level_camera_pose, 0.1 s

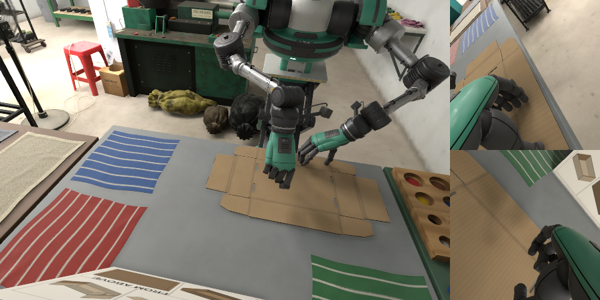R 176 497 488, -2 97 25, -1 25 -97, 28, tips 16 17 107, 16 77 107, 6 44 75, -10 40 67, -21 39 60. L 323 539 604, -1 100 -2, 98 1 -18, 63, tips 16 -8 125, 21 -86 125, 4 -86 126, -12 -86 122, -27 -88 110. Base. Camera 1357, 3 65 76, 100 -5 0
R544624372498597525499525403028t500500500i500500500m500500500r500500500l500500500 L581635401499600498598501482063t500500500i500500500m500500500r500500500l500500500 B500500500

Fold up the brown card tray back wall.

R544626371498597525499525403028i500499500l501500500 L580636400499600499598501482062t499500500i500500501 B501500501
